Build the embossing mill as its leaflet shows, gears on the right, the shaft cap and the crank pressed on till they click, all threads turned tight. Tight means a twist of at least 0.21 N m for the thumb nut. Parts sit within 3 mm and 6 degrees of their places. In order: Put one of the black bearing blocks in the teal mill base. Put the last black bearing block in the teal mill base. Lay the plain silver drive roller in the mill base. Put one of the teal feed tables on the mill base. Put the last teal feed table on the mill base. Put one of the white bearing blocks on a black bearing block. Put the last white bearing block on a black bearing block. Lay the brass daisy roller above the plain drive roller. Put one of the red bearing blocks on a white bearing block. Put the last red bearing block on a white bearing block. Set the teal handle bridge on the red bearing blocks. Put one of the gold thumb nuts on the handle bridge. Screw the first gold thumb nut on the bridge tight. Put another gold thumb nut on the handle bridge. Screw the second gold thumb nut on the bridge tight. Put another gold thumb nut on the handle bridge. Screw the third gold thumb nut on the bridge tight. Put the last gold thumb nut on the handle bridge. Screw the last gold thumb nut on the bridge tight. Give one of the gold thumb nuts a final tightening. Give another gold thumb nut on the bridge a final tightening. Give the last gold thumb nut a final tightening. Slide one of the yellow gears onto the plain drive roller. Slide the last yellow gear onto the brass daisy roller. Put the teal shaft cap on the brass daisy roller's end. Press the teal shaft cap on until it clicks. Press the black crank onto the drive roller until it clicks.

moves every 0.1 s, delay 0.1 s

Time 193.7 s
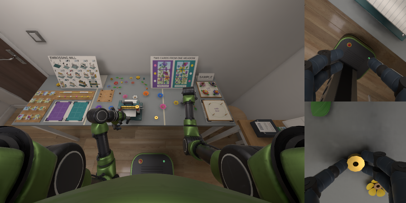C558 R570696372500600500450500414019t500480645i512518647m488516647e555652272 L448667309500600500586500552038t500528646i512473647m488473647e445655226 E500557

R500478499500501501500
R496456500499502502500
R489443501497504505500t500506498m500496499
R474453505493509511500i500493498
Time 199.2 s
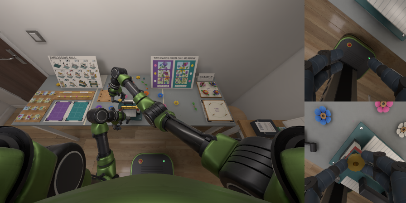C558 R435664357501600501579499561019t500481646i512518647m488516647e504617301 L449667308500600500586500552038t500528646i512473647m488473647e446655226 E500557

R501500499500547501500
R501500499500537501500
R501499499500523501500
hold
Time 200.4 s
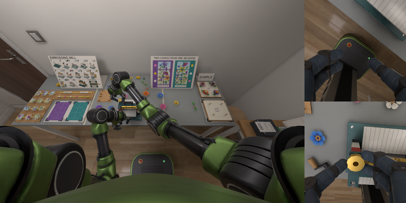C558 R435664357501600501599499517021t500479646i512518648m488517647e508625296 L449667308500600500586500552038t500528646i512473647m488473647e446655226 E500557

R501500499500479500500t500496500i500505500m500505500
R501499499500464500500t500495500i500505500m500506500
R501499499500454500500t500498500
R503499501499454500500i500501499m500502500
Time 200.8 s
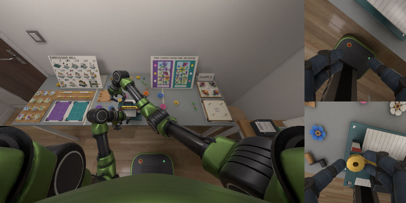C558 R435665357500600501591499542031t500475646i512523648m488522647e506620299 L449667308500600500586500552038t500528646i512473647m488473647e446655226 E500557

R505499503499461500500
R505499503499475500500
hold
R503498500500495500500
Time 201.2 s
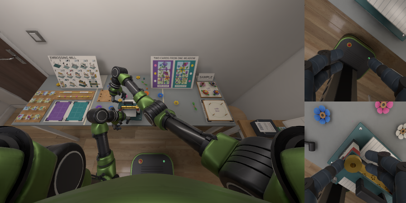C558 R436665358500600500566500575033t500474646i512524647m488523647e503612304 L449667308500600500586500552038t500528646i512473647m488473647e446655226 E500557

Rt500502499
Rt500503499
hold
R500499503t500504499
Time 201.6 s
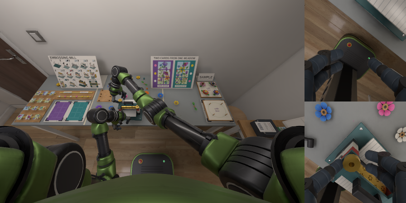C558 R436665358500600500565500576033t500473646i512524647m488523647e503611305 L449667308500600500586500552038t500528646i512473647m488473647e446655226 E500557

R497499509
R497499515t500505499
R500499520
R506499520t500506498
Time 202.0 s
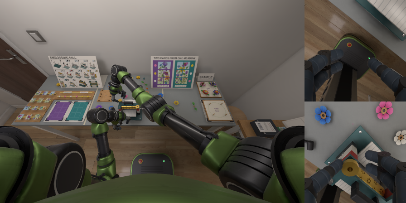C558 R435665362500600500564500576034t500472646i512524647m488523647e501604309 L449667309500600500586500552038t500528646i512473647m488473647e446655226 E500557

R514499518t500507498
R521499511t500508498
R525499503
R523499493
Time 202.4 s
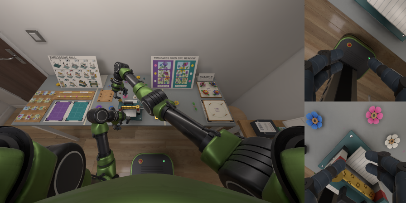C558 R440664367500600500565500576027t500479644i512524647m488523647e503603310 L449667308500600500586500552038t500528646i512473647m488473647e446655226 E500557

R519500484
R511499480t500497501
R503500477t500495501
R495500479
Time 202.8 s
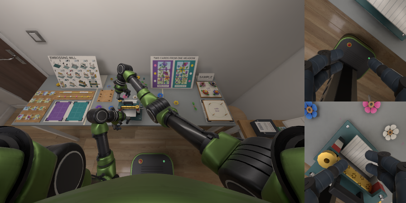C558 R444664361500600500565500576026t500480644i512524647m488523647e507614306 L448667308500600500586500552038t500528646i512473647m488473647e446655226 E500557

R487500482t500494502
R482500489t500493502
R479499497t500492502
R479499506t500492502
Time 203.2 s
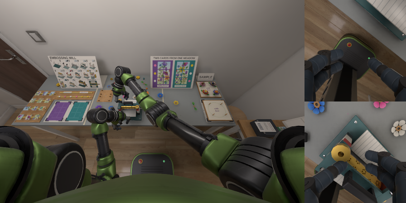C558 R440665358500600500564500577031t500475646i512524647m488523647e504615304 L448667309500600500586500552038t500528646i512473647m488473647e445655226 E500557

R482499514
R489499518
R497499520t500502500
R506498518t500504499
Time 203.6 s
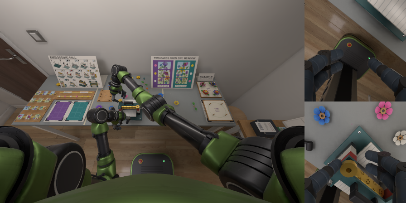C558 R436665362500600500565500576037t500469647i512524647m488523647e501604308 L449667308500600500586500552038t500528646i512473647m488473647e446655226 E500557

R513498515t500505499
R519499509t500506499
R524499503t500508498
R524500493
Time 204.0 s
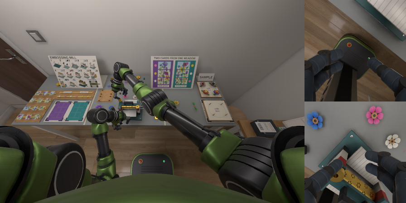C558 R440665367500600501566500576032t500474646i512524647m488523647e503602310 L449667308501600500586500552038t500528646i512473647m488473647e447655225 E500557

R524500483t500507498
R515499477
R505500475t500499500
R494500478t500498501
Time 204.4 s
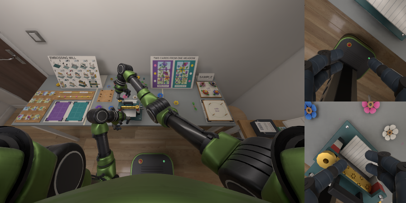C558 R444664362500600501565500576027t500480644i512524647m488523647e506615306 L448667308500600500586500552038t500528646i512473647m488473647e445655226 E500557

R487501483t500496501 L499500500
R482500490t500494502
R480499497
R479499505t500493502
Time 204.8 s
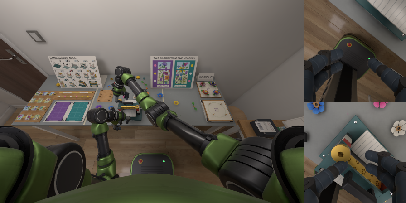C558 R440665358500600500564500577030t500476645i512524647m488523647e504615304 L448667309500600500586500552038t500528646i512473647m488473647e445655226 E500557

R481499514t500496501
R488499518
R497499520t500502500
R506498519t500504499
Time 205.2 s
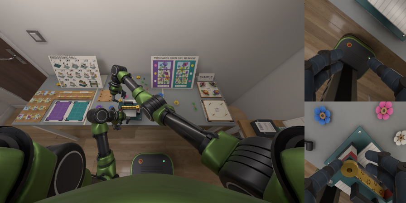C558 R436665362501600500565500576036t500471647i512524647m488523647e501604308 L449667308501600500586500552038t500528646i512473647m488473647e447655226 E500557

R514498515t500504499
R520498510t500506498
R524499503t500507498
R525500493t500508498
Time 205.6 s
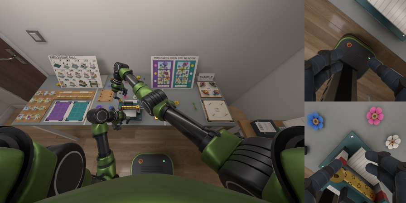C558 R439665367500600501565500576033t500474646i512524647m488523647e503602310 L449667308501600500586500552038t500528646i512473647m488473647e447655225 E500557

R523501483t500505499
R514500477
R504500475t500499501
R494500479t500497501
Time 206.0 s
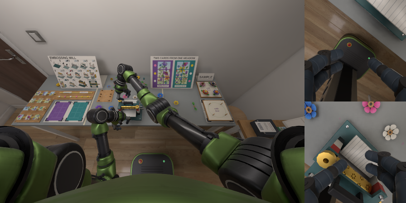C558 R444665362500600500565500576026t500480644i512524647m488523647e506615306 L448667308500600500586500552038t500528646i512473647m488473647e446655226 E500557

R487501483t500495501
R482500490t500494502
R480499497t500492502
R481498503t500492502
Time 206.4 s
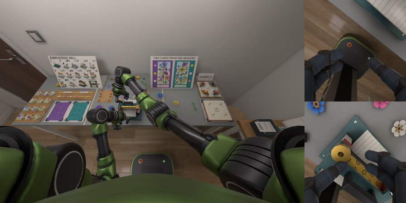C557 R439665358500600500564500577033t500474646i512524647m488523647e504615304 L448667309500600500586500552038t500528646i512473647m488473647e445655227 E500557

Rt500495501
hold
Rt500502500
Rt500503499
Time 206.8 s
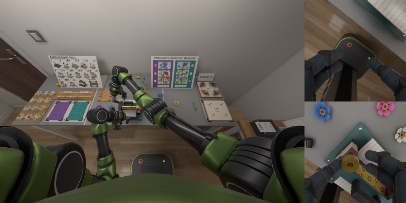C558 R437665359500600500565500576036t500470647i512524647m488523647e503611305 L449667308501600500586500552038t500528646i512473647m488473647e446655226 E500557

Rt500504499
R500499500t500505499
R497499505t500506499
R495499511t500506498
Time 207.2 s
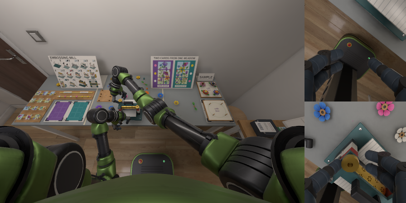C558 R436665360500600500565500576035t500472646i512524647m488523647e503610305 L449667308500600500586500552038t500528646i512473647m488473647e446655226 E500557

R497499516t500507498
R502499519
R511498518t500507498
R518498515t500507498
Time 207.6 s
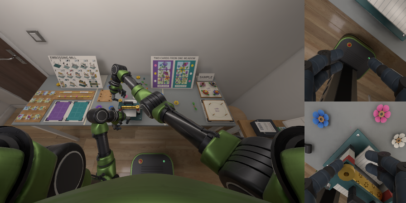C558 R436665365500600500565500576034t500473646i512524647m488523647e501600310 L449667308500600500586500552038t500528646i512473647m488473647e446655226 E500557

R523499507t500508498
R525499498
R522500488t500503500
R516500482t500499501
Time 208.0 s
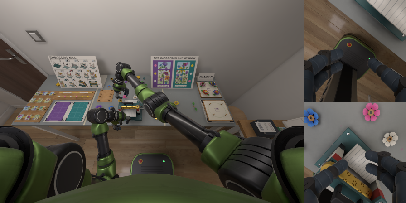C558 R442665366500600500565500576026t500481644i512524647m488523647e505608309 L449667308500600500586500552038t500528646i512473647m488473647e446655226 E500557

R507500478t500496502
R499500477t500495502
R491499481t500494501
R485500485t500492502
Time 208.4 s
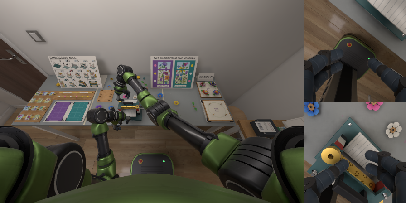C558 R443665360500600500565500576025t500482644i512524647m488523647e507616304 L448667308500600500586500552038t500528646i512473647m488473647e446655226 E500557

R480499493t500491502
R478499501t500490502
R480498510
R485500516
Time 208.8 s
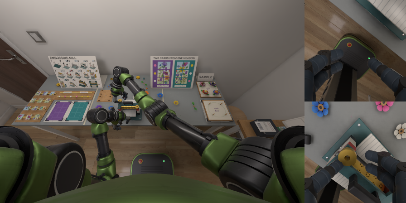C558 R437665360500600500564500576037t500470646i512524647m488523647e503611305 L448667309500600500586500552038t500528646i512473647m488473647e446655226 E500557

R493499518t500501500
R501499518t500502500
R510498516t500504499
R517498512t500505499
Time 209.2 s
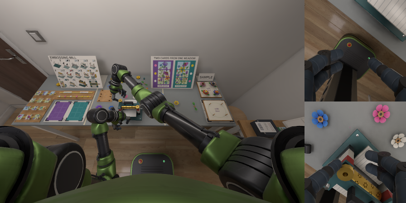C558 R436665365500600500565500576037t500469647i512524647m488523647e501600310 L449667308500600500586500552038t500528646i512473647m488473647e446655226 E500557

R522499506t500506499
R525499498t500508498
R524500488t500508498
R521500479t500504499
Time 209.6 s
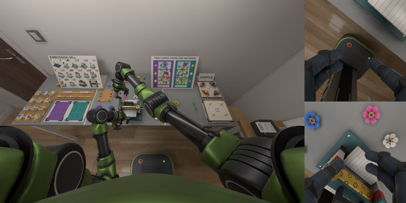C558 R442665366500600500566500575028t500478644i512524647m488523647e506608308 L449667308501600499586500552038t500528646i512473647m488473647e447655225 E500557

R510500475
R500500476t500499501
R490500481t500497501
R484500486t500495501
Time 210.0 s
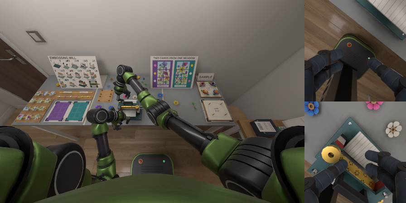C558 R443665360500600500565500576026t500480644i512524647m488523647e507616304 L448667308500600500586500552038t500528646i512473647m488473647e446655226 E500557

R481500494
R480499500t500493502
R483498504t500493502
hold
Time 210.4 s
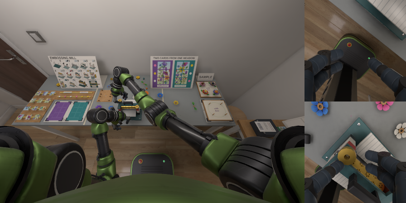C557 R437665359500600500564500577034t500472646i512524647m488523647e503612305 L448667309500600500586500552038t500528646i512473647m488473647e446655227 E500557

Rt500501500
hold
Rt500503499
Rt500504499
